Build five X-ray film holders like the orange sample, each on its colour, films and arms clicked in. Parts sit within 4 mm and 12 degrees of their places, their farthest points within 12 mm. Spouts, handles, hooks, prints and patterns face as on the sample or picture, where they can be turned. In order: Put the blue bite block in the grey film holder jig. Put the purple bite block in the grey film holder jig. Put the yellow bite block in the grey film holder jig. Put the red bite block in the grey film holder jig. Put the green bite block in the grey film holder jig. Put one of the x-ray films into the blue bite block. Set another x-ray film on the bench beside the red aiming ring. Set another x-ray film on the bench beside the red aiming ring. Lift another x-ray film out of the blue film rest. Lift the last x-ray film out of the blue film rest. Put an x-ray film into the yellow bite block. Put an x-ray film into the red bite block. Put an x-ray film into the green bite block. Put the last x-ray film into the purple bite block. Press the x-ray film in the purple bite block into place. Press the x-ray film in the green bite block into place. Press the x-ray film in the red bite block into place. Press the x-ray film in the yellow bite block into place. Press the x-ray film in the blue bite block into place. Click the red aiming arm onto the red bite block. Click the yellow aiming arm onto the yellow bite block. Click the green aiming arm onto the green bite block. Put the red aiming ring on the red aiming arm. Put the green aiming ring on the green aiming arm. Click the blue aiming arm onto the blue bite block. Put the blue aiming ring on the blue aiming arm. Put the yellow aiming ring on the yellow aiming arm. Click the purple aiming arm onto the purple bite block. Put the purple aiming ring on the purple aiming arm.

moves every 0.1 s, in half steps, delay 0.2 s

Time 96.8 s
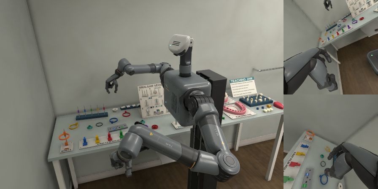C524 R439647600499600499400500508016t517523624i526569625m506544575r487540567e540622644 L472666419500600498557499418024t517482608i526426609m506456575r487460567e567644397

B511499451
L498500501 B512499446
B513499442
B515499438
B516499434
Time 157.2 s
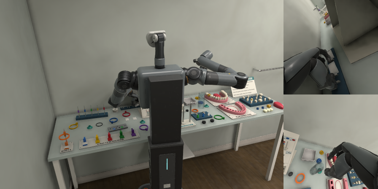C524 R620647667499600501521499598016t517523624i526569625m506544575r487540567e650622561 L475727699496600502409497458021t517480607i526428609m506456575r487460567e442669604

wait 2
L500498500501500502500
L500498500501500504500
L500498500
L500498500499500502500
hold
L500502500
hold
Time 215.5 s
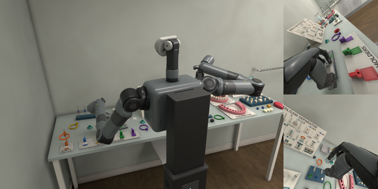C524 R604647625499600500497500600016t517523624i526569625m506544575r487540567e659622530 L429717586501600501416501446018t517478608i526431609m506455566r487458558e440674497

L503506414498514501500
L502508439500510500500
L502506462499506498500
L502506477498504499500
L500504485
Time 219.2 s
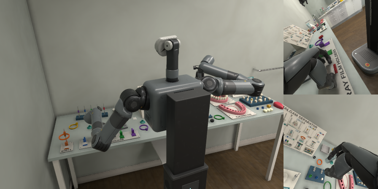C524 R604647625499600500497499600016t517523624i526569625m506544575r487540567e659622530 L430727563506599492409502459018t517478608i526431609m506455565r487458558e438673481

L498510501
hold
hold
hold
hold
Lt500499499i500502500m500500501
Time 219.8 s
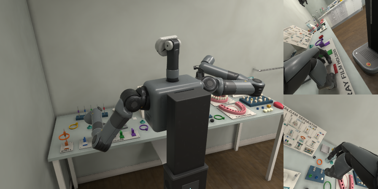C524 R604647625499600501497499600016t517523624i526569625m506544575r487540567e659622530 L430727563506600493409503460018t517478608i526431609m506455564r487458558e438673480

Lt501500500i500501500m500500501
Lt500501500i500499500m500500501
Lt500502500i500498499
Lt499503500i500497500m500500501
Lt500504500i501496500
hold
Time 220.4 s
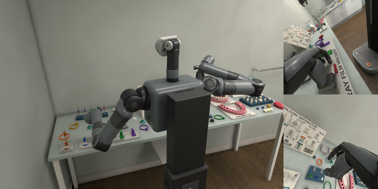C524 R604647625499600501497499600016t517523624i526569625m506544575r487540567e659622530 L430727564506600493409503460020t517479608i526430609m506455564r487458558e438673480

hold
L498506501
L498502499
L498498499
L499494498
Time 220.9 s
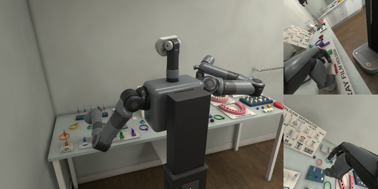C524 R604647625499600501497499600016t517523624i526569625m506544575r487540567e659622530 L430727563506600493409503460026t517483608i526426609m506455564r487458558e438673480

L499494498
L501494498t500499500i500499500m500501503r500501503
Lm500501506r500501505
Lm500501507r500501506
Lm500500506r500501505
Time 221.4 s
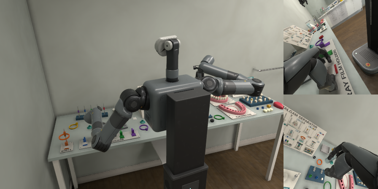C524 R604647625499600500497499600016t517523624i526569625m506544575r487540567e659622530 L430726563506600492409502459025t517483608i526426609m506456566r487459560e438673480

Lm500500504
Lm500500503r500500502
hold
Lr500500501
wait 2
Le487490497
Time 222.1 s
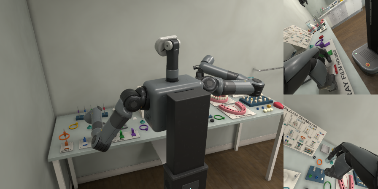C524 R604647625499600500497499600016t517523624i526569625m506544575r487540567e659622530 L430726563506600492409502459024t517482608i526426609m506456575r487460566e438673480

Le464470489
Le449454487
L500500500e448448491
Le451444495
L502500499499500498500e452442501
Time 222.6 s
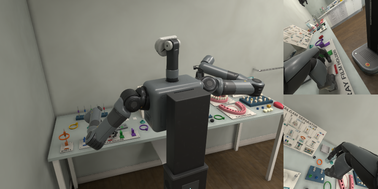C524 R604647625499600500497499600016t517523624i526569625m506544575r487540567e659622530 L430726563506600492409502459024t517482608i526426609m506456575r487460566e431667478

Le456442506
Le465448508
hold
hold
hold
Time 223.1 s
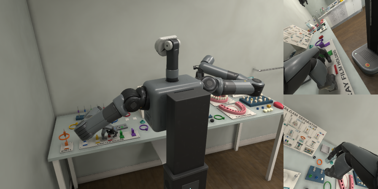C524 R604647625499600500497499600016t517523624i526569625m506544575r487540567e659622530 L430726563506599492409502459024t517482608i526426609m506456575r487460566e419652479

hold
L499482498t500502500i500498500
L500466500501500502500
L506468513501492502500
L510476530502482501500
L519484555502468501500
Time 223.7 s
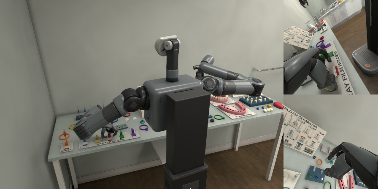C524 R604647625499600500497500600016t517523624i526569625m506544575r487540567e659622530 L430722563506600492409502459026t517483608i527424609m506456575r487460566e418650478

L527490576501454502500
L534496592501444504500
L536500602503438503500
L537502606505436503500
L539504605504434505500
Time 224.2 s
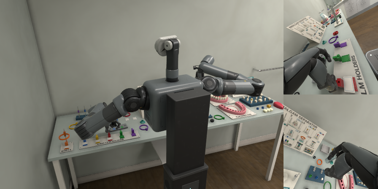C524 R604647625499600500497499600016t517523624i526569625m506544575r487540567e659622530 L436718579506600495428501431027t517484608i527424609m506456575r487460566e419652481

L539504605504434505500
L540502607504434505500
L540502607504434505500
L540504607502436506500
L538508600502440506500
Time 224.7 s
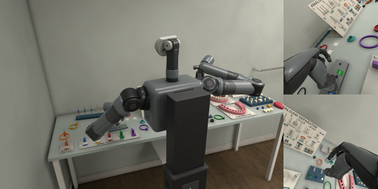C524 R604647625499600501497499600016t517523624i526569625m506544575r487540567e659622530 L446719608504600501480501402027t517484608i527424609m506456575r487460566e430666496

L534512588502446506500
L526516563502460506500
L517514539501474504500
L508512521501486502500
L504508514501492502500
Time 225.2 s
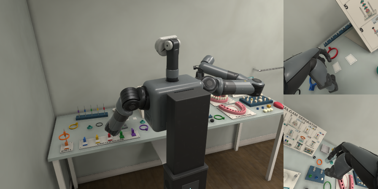C524 R604647625499600500497500600016t517523624i526569625m506544575r487540567e659622530 L455722633499600502529503404027t517484608i527424609m506456575r487460566e451674519

L502506508501494502500
L502504506
L503502503500498500500
hold
hold
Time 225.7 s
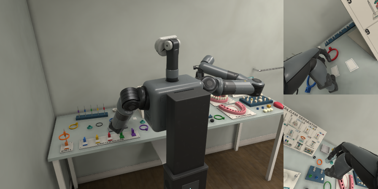C524 R604647625499600500497499600016t517523624i526569625m506544575r487540567e659622530 L456724637498600502538503407027t517484608i527424609m506456575r487460566e455673523

hold
hold
L499512498
L499522498
L499530498
L498530499
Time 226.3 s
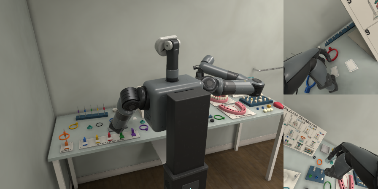C524 R604647625499600500497499600016t517523624i526569625m506544575r487540567e659622530 L456725637498600503538503408027t517484608i527424609m506456575r487460566e456673524

L498524499
L500516500
hold
hold
hold
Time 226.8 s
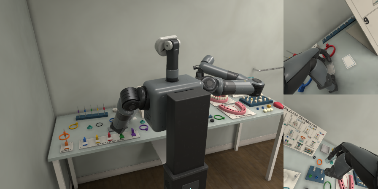C524 R604647625499600501497499600016t517523624i526569625m506544575r487540567e659622530 L456731636498600503538503408027t517484608i527424609m506456575r487460566e457674524

hold
Lt500501501
hold
Lt501501501
hold
Lt501498501i500503500
Lt500495500i499505499
Li499505500
Li499505500
Lt500497500i499505500
Li499505500
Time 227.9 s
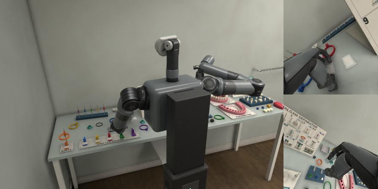C524 R604647625499600501497499600016t517523624i526569625m506544575r487540567e659622530 L456731636498600502538503408022t517481607i526428609m506456575r487460566e457674524

Lt500499501i500502500
Lt501500500i500502499
Lt501498499i500504498m500500497r500500497
hold
Lt500497499i499505498m500500497r500500497
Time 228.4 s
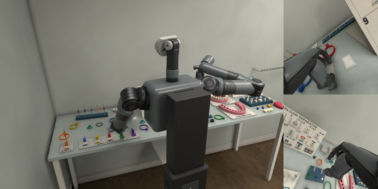C524 R604647625499600501497499600016t517523624i526569625m506544575r487540567e659622530 L456731636498600503538503408019t517479608i526431610m506456575r487460566e457674524

Lm500500497r500500497
Lm500500497r500500497
Lm500500497r500500497
L500500500
L500494500m500500497r500499498
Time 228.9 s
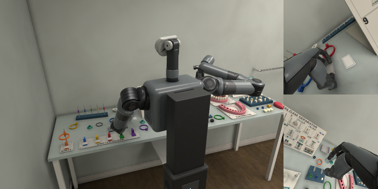C524 R604647625499600501497499600016t517523624i526569625m506544575r487540567e659622530 L456731636498600503538503408018t517478607i526431609m506456570r487460562e457674524

L500484500
L499474498
L498460494500504500500m500499498r500499499
L499444488500508500500
L498426476500514500500
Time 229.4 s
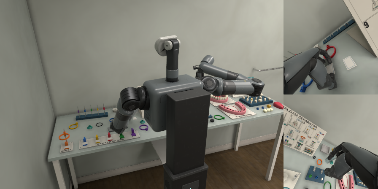C524 R604647625499600500497500600016t517523624i526569625m506544575r487540567e659622530 L456728636498600503538503408018t517478608i526431609m506456566r487459559e456674523

L498416463500522500500
L496420449500532500500
L495434435500542500500e437488443
L493456421498550501500
L493476413498556499500
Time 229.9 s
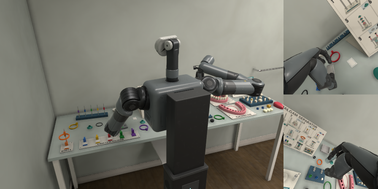C524 R604647625499600500497500600016t517523624i526569625m506544575r487540567e659622530 L456709629498600503522504402019t517478608i526431609m506455565r487458558e447674515

L491490407499560498500
L493498405499562498500
L495500404498562499500
L493500405498562499500
L491502405498562499500
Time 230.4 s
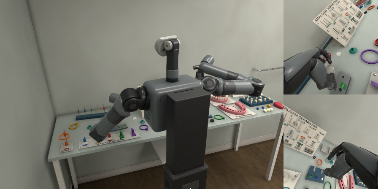C524 R604647625499600500497500600016t517523624i526569625m506544575r487540567e659622530 L454702605499600503470503405019t517478608i526431609m506455565r487458558e430667494

L491506407499560498500
L493516415499556498500
L493530423498550499500
L493546438498540499500
L494556454498530499500
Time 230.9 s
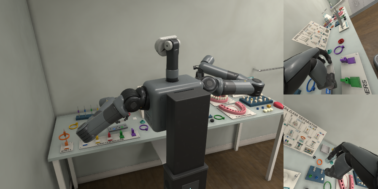C524 R604647625499600500497500600016t517523624i526569625m506544575r487540567e659622530 L452704580501600502424502435019t517478608i526431609m506455565r487458558e421654478

L495552468498522499500
L499538482500512500500
L499524490500506500500
L500516492500504500500
L499510496500504500500
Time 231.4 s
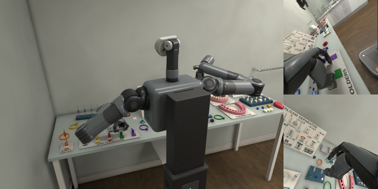C524 R604647625499600500497500600016t517523624i526569625m506544575r487540567e659622530 L451716568502600501410502457019t517478608i526431609m506455565r487458558e421654474

L499506498
hold
hold
hold
hold
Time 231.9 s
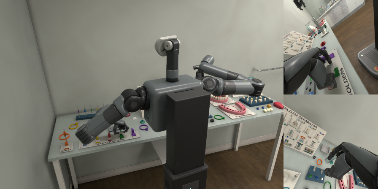C524 R604647625499600500497499600016t517523624i526569625m506544575r487540567e659622530 L451719567502600501409502459019t517478608i526431609m506455565r487458558e422655474

hold
L501512502502502499500
L501522502504504501500
L501528504504504501500
L501528504504504499500
L500522506504502499500
L499514504
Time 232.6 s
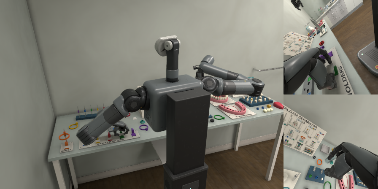C524 R604647625499600500497499600016t517523624i526569625m506544575r487540567e659622530 L451724568502600503408503461019t517478608i526431609m506455565r487458558e423656474

L499510502
L500508500
L500504500
hold
hold
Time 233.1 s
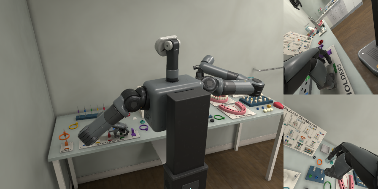C524 R604647625499600500497499600016t517523624i526569625m506544575r487540567e659622530 L451727569502600504408504462019t517478608i526431609m506455565r487458558e424658475

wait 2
Lt500499499i500503499
Lt500501500i500501500
Li500499500
Lt500502500i500498500
Lt500503500i500497500
Li500495500m500501504r500501504
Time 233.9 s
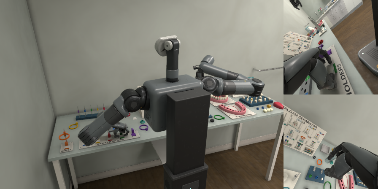C524 R604647625499600500497499600016t517523624i526569625m506544575r487540567e659622530 L451727569502600504408504462019t517479608i526431609m506455565r487458558e424658475

Lm500501507r500501505
Li500498499m500501507r500501506
L500498500m500500506r500501505
L501494498
L501490498
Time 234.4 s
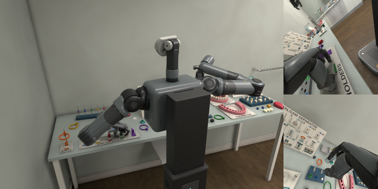C524 R604647625499600500497499600016t517523624i526569625m506544575r487540567e659622530 L451727569502600504408504462024t517482608i526425609m506456571r487459563e424658475

L501490498m500500501
L499492498
L499496498
hold
hold
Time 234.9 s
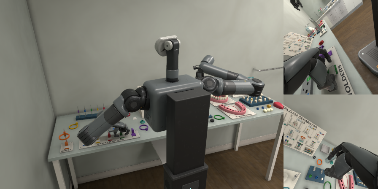C524 R604647625499600500497499600016t517523624i526569625m506544575r487540567e659622530 L451725568502600504408504462024t517482608i526426609m506456574r487460566e423657475

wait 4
L501504502t500502500i500498500
L499508502
L499510502499500502500
L501512502
L501512502
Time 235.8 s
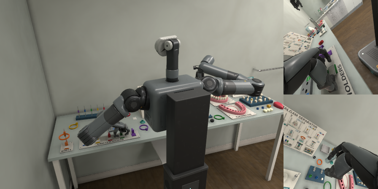C524 R604647625499600500497499600016t517523624i526569625m506544575r487540567e659622530 L451726569502600504408503462027t517483608i527424609m506456574r487460566e424658475

L499512502
L500510500
L500508500
Lm500500501r500500501
L498508499
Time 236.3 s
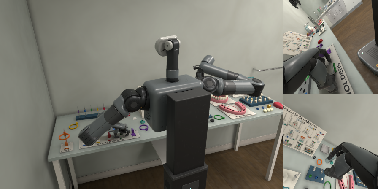C524 R604647625499600501497499600016t517523624i526569625m506544575r487540567e659622530 L451728569501600505408503462027t517484608i527424609m506456574r487460566e424659476

L498508499
Lr500499502
hold
hold
L498506499512500505500m500499500
L498504499525500508500r500500502
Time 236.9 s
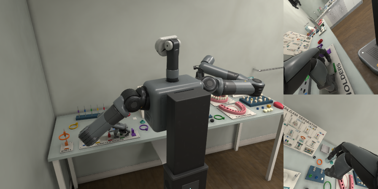C524 R604647625499600501497499600016t517523624i526569625m506544575r487540567e659622530 L451728569501600505408503462027t517484608i527424609m506456575r487460566e424659476

L499502498518500505500
hold
Lr500500499
Lm500501500
hold
